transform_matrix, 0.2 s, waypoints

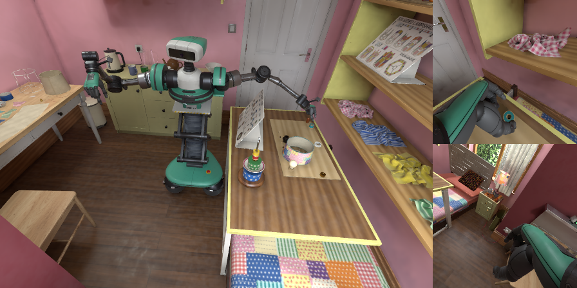R 416 -411 1156, 0 17 -99, 100 10 1, 39, tips 15 10 125, 15 83 126, 6 44 74, -10 40 66, -21 39 59. L 4 936 875, 26 44 -86, 85 -52 -1, 33, tips 15 -13 124, 15 -80 126, 6 -44 74, -10 -40 66, -21 -39 59. Base. Camera 1386 252 1705, -77 -3 -64, -7 100 3
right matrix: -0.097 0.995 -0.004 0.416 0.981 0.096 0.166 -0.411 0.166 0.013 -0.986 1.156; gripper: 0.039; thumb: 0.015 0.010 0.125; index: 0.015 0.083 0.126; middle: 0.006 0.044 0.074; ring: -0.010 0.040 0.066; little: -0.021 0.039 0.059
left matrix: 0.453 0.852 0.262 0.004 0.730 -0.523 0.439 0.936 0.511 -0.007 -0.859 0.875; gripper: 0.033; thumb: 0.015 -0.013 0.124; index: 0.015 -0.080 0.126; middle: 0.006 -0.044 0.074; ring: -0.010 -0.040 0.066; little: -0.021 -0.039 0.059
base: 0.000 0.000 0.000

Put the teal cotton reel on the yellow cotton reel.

right matrix: -0.100 0.995 -0.011 0.416 0.980 0.100 0.173 -0.411 0.173 0.006 -0.985 1.156; index: 0.015 0.084 0.126
left matrix: 0.426 0.852 0.303 0.006 0.696 -0.523 0.493 0.936 0.578 0.001 -0.816 0.849; gripper: 0.028; thumb: 0.015 -0.019 0.123; index: 0.015 -0.074 0.125; middle: 0.006 -0.044 0.072; ring: -0.010 -0.041 0.065; little: -0.021 -0.039 0.058
